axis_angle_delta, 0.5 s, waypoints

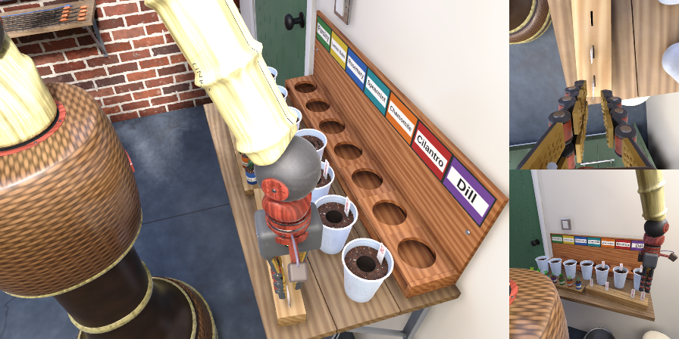R 351 -470 123, 0 0 -100, 93 -37 1, 16. Base. Camera 169 -741 722, 32 64 -70, 86 -50 -6

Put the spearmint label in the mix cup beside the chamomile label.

position: 0.2 0.0 -3.1; rotation: 0.97 0.23 -0.04 0.1
base: 0.0 0.0 0.0
